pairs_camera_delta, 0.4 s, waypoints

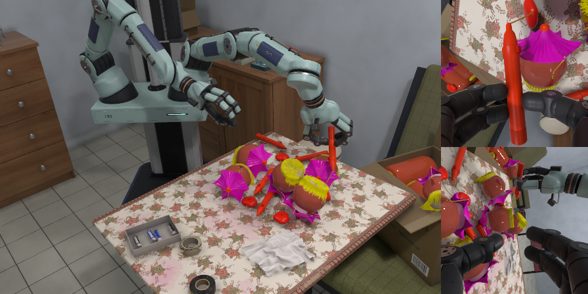R 38 -96 1379, 76 57 -30, 6 -52 -85, 31, tips 0 -28 177, 15 26 178, -15 26 178. L 356 -14 1339, 45 67 60, -86 15 48, 15, tips 0 20 159, 15 -17 160, -15 -17 159. Camera 1562, -8 -86 -50

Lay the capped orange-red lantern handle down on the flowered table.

R: position x=+0 y=+0 z=+0 grip=+1 thumb thumb_x=+0 thumb_y=-1 thumb_z=+0 index index_x=+0 index_y=+0 index_z=+0 middle middle_x=+0 middle_y=+1 middle_z=+0 | L: position x=+99 y=+72 z=+38 rotation rx=-14.7 ry=+2.4 rz=+13.4 grip=-15 thumb thumb_x=+0 thumb_y=-11 thumb_z=-5 index index_x=+0 index_y=+10 index_z=-5 middle middle_x=+0 middle_y=+8 middle_z=-4
